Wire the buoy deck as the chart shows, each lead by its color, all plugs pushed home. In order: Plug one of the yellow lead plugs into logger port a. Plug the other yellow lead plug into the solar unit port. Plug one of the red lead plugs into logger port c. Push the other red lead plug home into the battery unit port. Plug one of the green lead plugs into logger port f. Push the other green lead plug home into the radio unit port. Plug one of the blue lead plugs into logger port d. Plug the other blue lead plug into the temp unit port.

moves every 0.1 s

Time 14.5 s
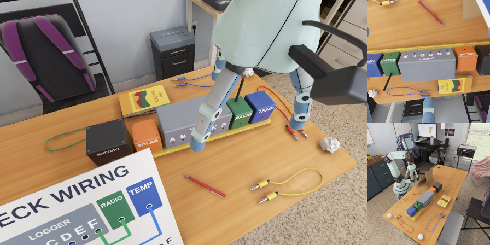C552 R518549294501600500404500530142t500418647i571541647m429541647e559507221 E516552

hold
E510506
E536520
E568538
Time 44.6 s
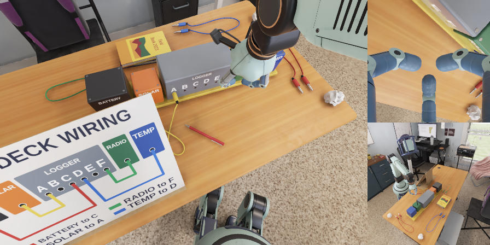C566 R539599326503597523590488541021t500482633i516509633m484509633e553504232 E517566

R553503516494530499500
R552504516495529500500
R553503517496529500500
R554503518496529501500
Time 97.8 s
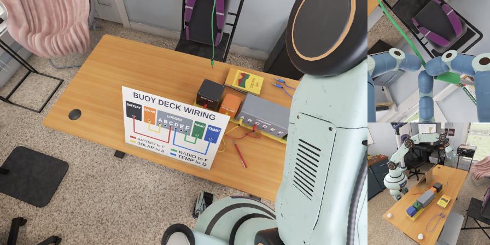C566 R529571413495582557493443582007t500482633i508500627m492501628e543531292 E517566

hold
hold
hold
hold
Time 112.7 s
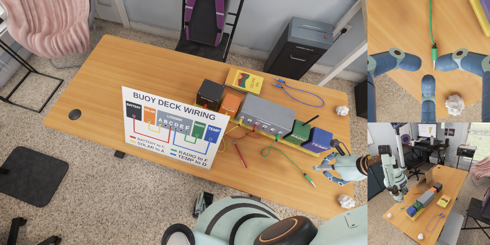C566 R632675275486598510599515493021t500482633i516509633m484509633e609532259 E517566

R511500480497531505500
R510501481497530505500
R509503481498529505500
R507504483499527504500
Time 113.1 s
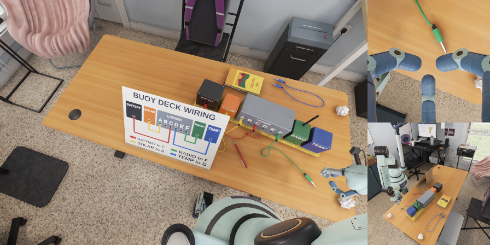C566 R637675267484598514584521450021t500482633i516509633m484509633e613533253 E517566

R504506486499523504500
R502507489500518503500
R502504494500511501500
hold
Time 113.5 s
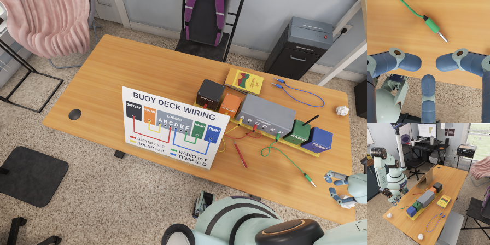C566 R638677262484597518566524429021t500482633i516509633m484509633e617535249 E517566

R500500500500500500500
hold
R499501502
R497507508500501500500
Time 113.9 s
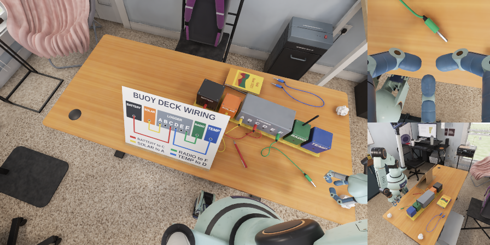C566 R638678262484597518566524429021t500482633i516509633m484509633e617535249 E517566

R494515516500502500500
R492521521500502500500
R491524522500502500500
R491526520500502500500
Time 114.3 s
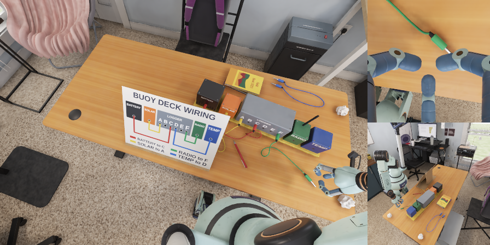C566 R635686270484597518563524426021t500482633i516509633m484509633e619542256 E517566

R492528518501502500500
R495528514501502500500
R497525509
R498523505
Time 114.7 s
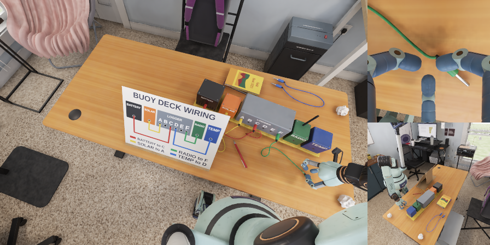C566 R632698276484597519561525425021t500482633i516509633m484509633e623552263 E517566

R500519503
R500515501
R500511500
R500506500
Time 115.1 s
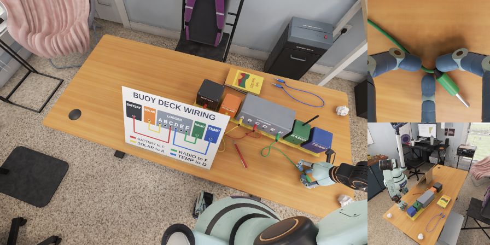C566 R632705277484597519562525425021t500482633i516509633m484509633e626558264 E517566

hold
hold
R502499500
R504498501m501501500
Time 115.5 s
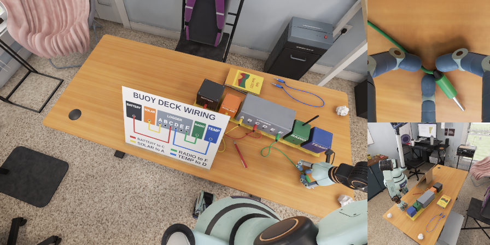C566 R632705277484597519562525425020t500482633i515509633m484509632e626559264 E517566

R504498501
hold
R500500500
Rm500499500
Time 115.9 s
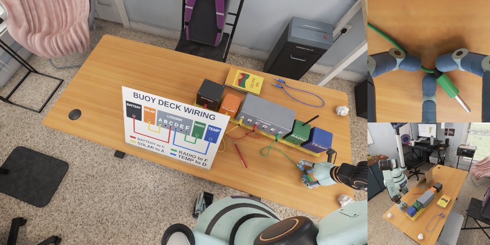C566 R633705277484597519562525425020t500482633i515509633m485510632e626558264 E517566

Ri494496502m506496502
Ri492495502m508495502
Ri486492489m513492489
Ri486492488m514492488
